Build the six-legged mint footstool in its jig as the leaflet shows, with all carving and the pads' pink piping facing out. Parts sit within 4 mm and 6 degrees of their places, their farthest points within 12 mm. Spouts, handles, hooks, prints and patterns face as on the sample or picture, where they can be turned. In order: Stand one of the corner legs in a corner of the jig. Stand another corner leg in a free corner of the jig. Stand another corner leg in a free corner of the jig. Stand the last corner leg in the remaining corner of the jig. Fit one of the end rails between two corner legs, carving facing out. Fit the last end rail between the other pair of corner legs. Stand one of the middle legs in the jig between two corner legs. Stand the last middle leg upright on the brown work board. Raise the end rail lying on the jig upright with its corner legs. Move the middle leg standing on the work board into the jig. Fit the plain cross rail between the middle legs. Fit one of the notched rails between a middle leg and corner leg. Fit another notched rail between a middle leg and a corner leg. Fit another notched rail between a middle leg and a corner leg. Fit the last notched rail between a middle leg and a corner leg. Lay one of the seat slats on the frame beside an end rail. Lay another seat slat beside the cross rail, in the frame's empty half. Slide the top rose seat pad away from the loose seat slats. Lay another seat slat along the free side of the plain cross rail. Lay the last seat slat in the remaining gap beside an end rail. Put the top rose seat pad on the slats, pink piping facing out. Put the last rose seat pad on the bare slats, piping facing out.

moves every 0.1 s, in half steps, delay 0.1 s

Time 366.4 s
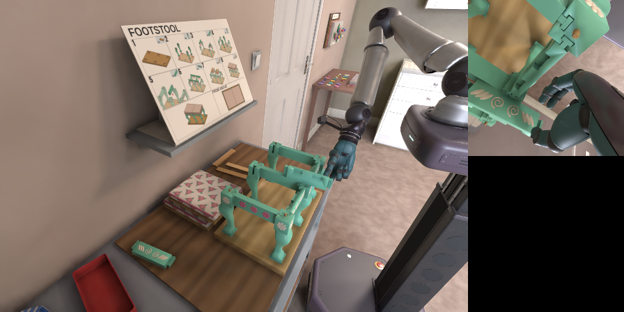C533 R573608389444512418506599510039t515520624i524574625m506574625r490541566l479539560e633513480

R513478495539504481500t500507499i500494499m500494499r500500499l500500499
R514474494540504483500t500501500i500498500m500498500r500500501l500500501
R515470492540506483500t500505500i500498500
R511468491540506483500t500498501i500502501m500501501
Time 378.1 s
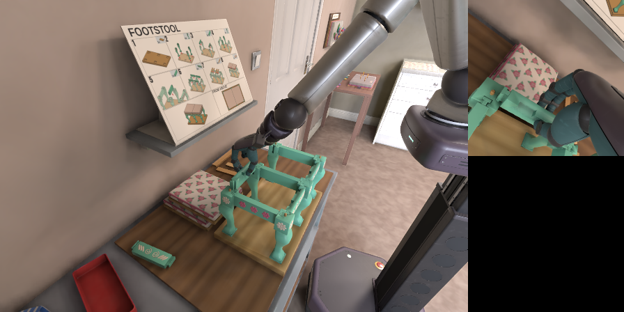C533 R509607393500600499417501556012t516532624i524559625m506559625r490543556l478542551e587484382

hold
R503500500
hold
hold
R503504500
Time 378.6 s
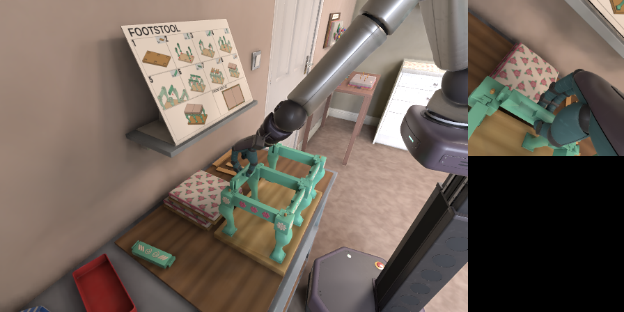C533 R509608393500600499417501556012t515532624i524559625m506559625r490543556l478542551e587485382

R503506500501500499500
R503510500
R503510500
R503512503
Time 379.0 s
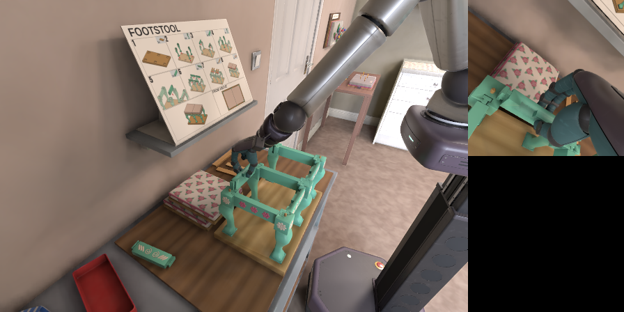C533 R509608393501600499417501556012t515532624i524559625m506559625r490543556l478542551e586486382

R501510501501498499500
R503512500
R503510500
hold
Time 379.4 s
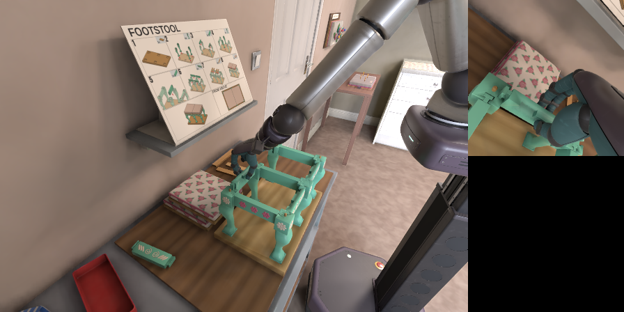C533 R509610393501600500417501556012t515532624i524559625m506559625r490543556l478542551e585487381

hold
hold
R501504501
R501508501
R501510501
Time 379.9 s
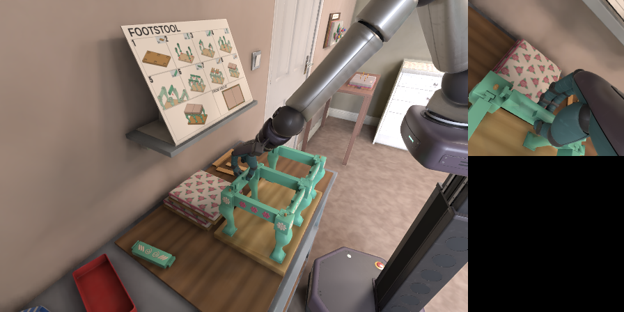C533 R509612393502600500417501556012t515532624i524559625m506559625r490543556l478542551e585488381

R501510501503500500500
R501510501
R501510501
R503508503
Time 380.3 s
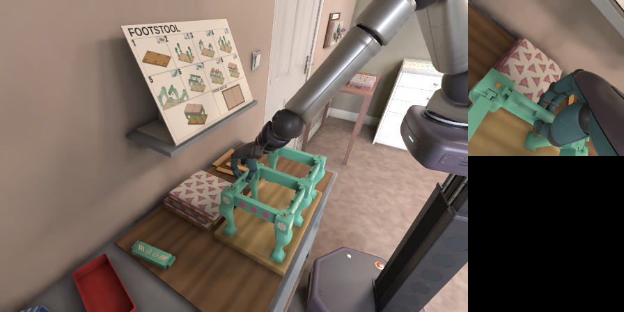C533 R509614393502600501417501556012t515532624i524559625m506559625r490543556l478542551e584489380

R503508503
hold
R504508501
Rt503517494m499493498
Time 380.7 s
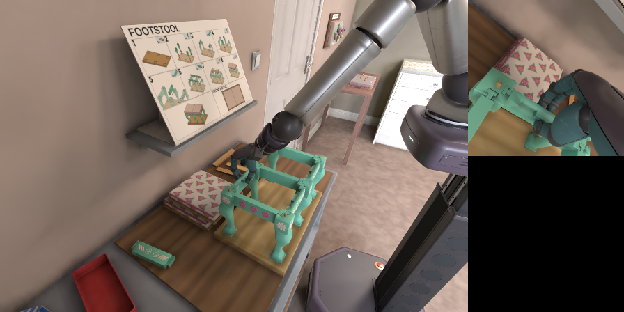C533 R509614393502600501417501556012t515532624i524558625m506559625r490543556l478542551e584490379

hold
R504506501
hold
R504504501t501509498i499496499m500496499
R507500498t500500501i500499500m501500500
R507498498t500498500i500502500m500502500
Rt500496500i500504500m500504500
Rt500490499i500512499m499512499r500499502l500499501
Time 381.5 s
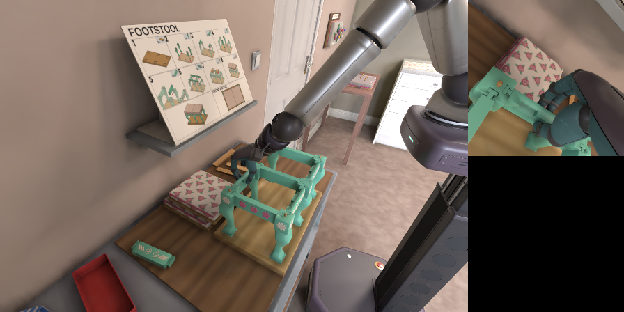C533 R509615393502600501417501556015t515530625i524560626m506560625r490543556l478542551e584490379

Rt500489500i500514500m500513500r500500504l501498505
R503498500499500501500t500494500i500510500m500509500r500499504l500499504
R503498500i500504500r500498506l501498504
Rr500498505l500499504
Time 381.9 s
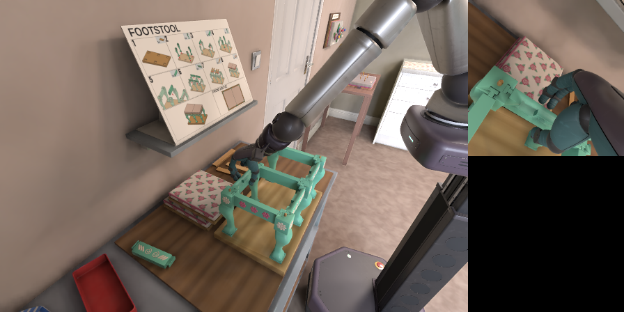C533 R509615393502600501417501556036t515521624i524572625m506572625r490542559l479540553e584490378

Ri500499500r500499504l501499504
Rl500500503
Rr500500502
Rl500500501
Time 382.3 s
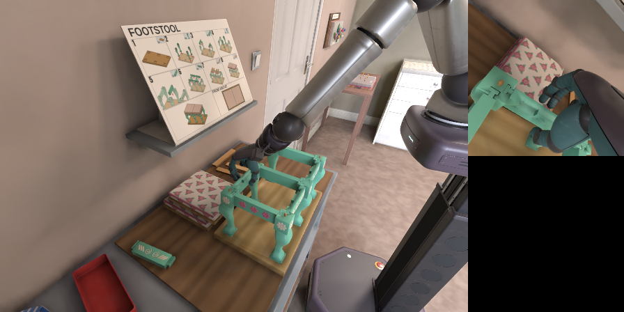C533 R509615392501600501417501556037t515521624i524573625m506573625r490540565l478539559e584490378

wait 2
R503474503
R503448503e517464532
R503422503e527448544
R504412501
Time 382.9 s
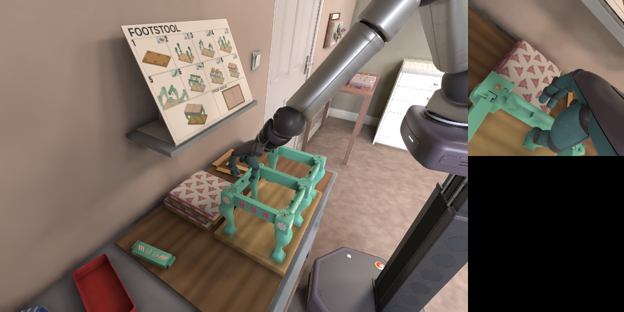C533 R509610393501600501417501556037t515521624i524572625m506573625r490540566l479539559e585488380

R503414500
R503424500
R503448500
hold
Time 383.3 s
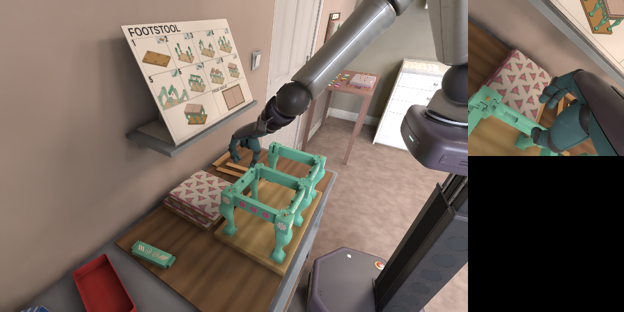C533 R509597393501600501417500556037t515521624i524572625m506573625r490540566l479539559e591479387

hold
hold
hold
B500502500
B500509500
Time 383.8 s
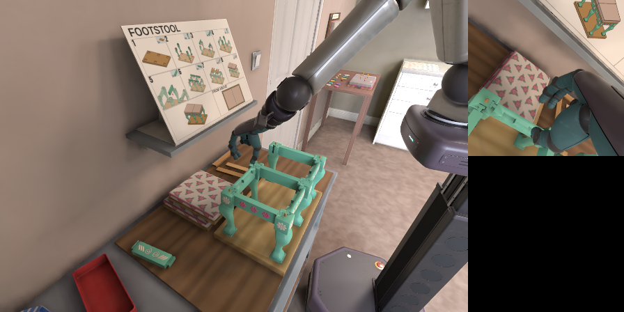C533 R509594392501600501417501556037t515521624i524572625m506573625r490540566l479539559e593477388

B500518500
B500527500
B500536500
B500543500
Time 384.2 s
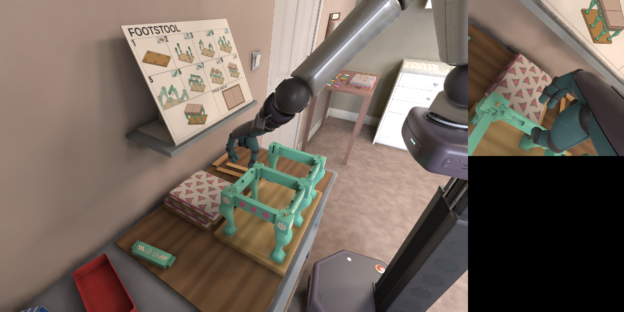C533 R507594388501600501417501556037t515521624i524572625m506573625r490540566l479539559e590477381

B501549500
B501554500
B500558500
B500561500
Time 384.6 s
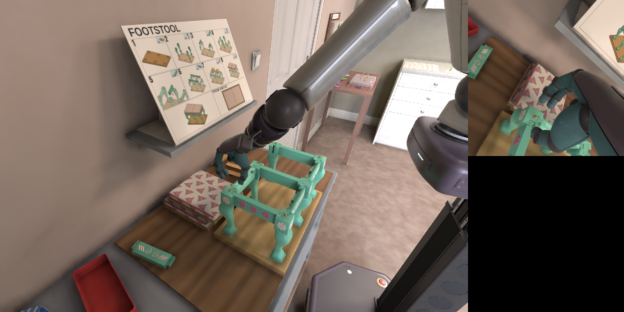C533 R499594366501600501417501556037t515521624i524572625m506573625r490540566l479539559e582477362

B501562500
B501561500
B500559500
B500557500
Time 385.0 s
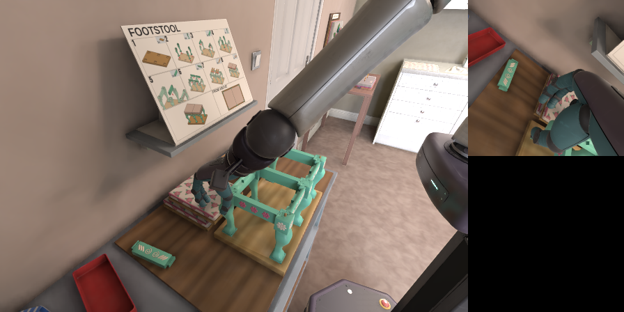C533 R488594341501600501417501556037t515521624i524572625m506573625r490540566l479539559e572477337

B500553500
R503498503 B500547500
B500540500
B501533500
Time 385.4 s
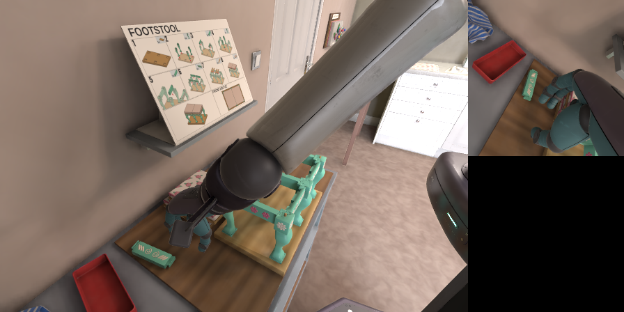C533 R480594321501600501417501556037t515521624i524572625m506573625r490540566l479539559e563477315

B501524500
B500515500
B500507500
hold
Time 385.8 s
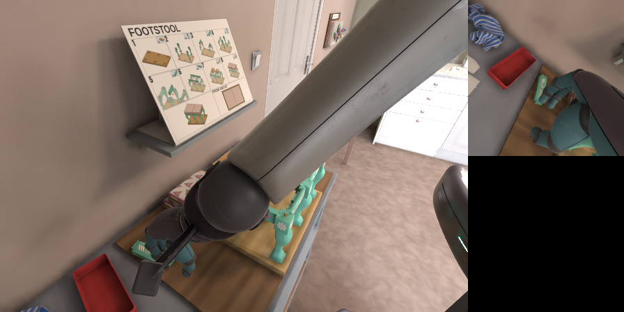C533 R475594309501600501417501556037t515521624i524572625m506573625r490540566l479539559e558477305

hold
hold
hold
R489516515501492499500t500495500i500505500m500505500
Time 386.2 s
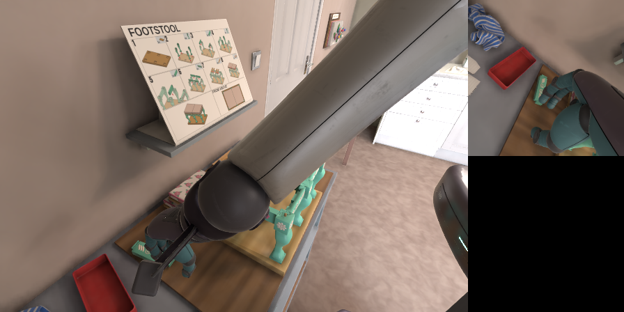C533 R475594309501600501417501556037t515521624i524572625m506573625r490540566l479539559e558477304

R476534535504484496500t500492500i500508500m500508500
R464550551508474494500
R460556556510464492500
R461552554511458494500i500502500
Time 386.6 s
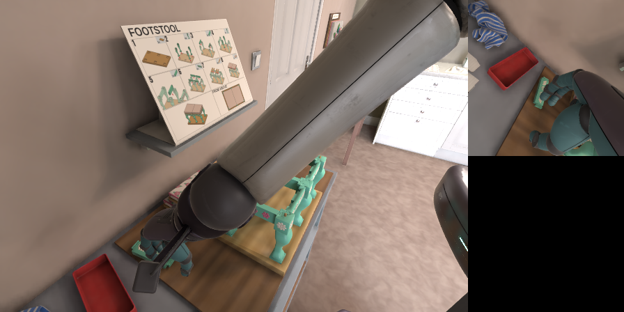C533 R471599313503600503413501549050t515514624i524579625m506580625r490540566l479539559e554481307

R466548552513456495500
R471544552513456498500
R477542549513456498500
R480540549511456499500
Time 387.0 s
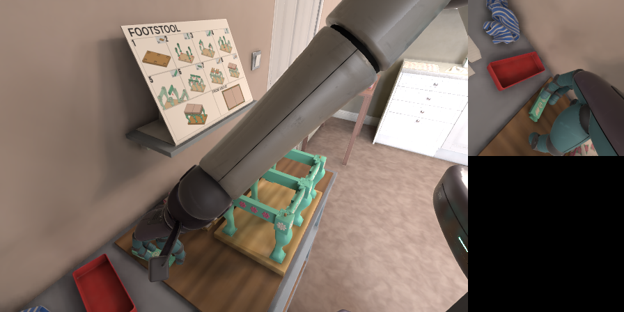C533 R464608322505599512404502526053t515513624i524581625m506581625r490540566l479539559e547488314

R484540547510454501500
R487540547509454502500
R489540547507454504500e476542494
R491542546506454505500e473548476
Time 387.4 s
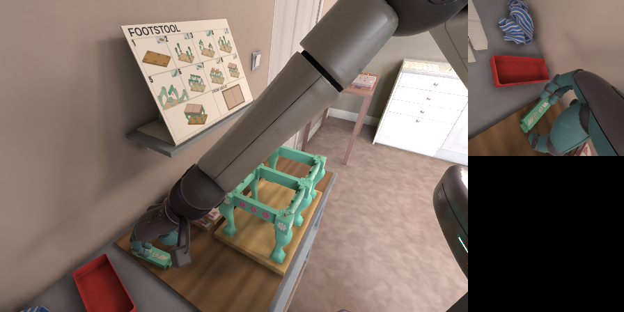C533 R461615330501598519400502500053t515513624i524581625m506581625r490540566l479539559e543494320

R493542543504454504500e472552480
R492542541504454504500e475554507
R492544541504454504500
R493546540504454504500
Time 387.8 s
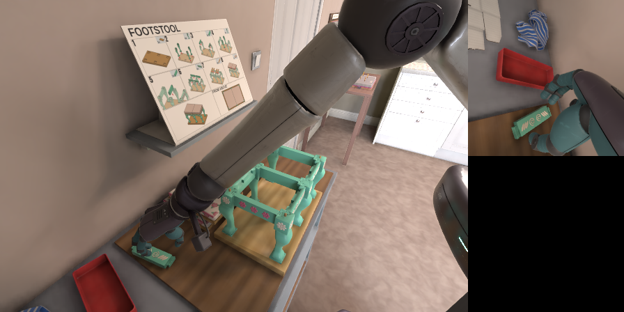C533 R458621337495598521403500476053t515513624i524581625m506581625r490540566l479539559e539502318

R492546536502454504500
R492546533502454504500
R490548532500454503500
R491550530500454503500
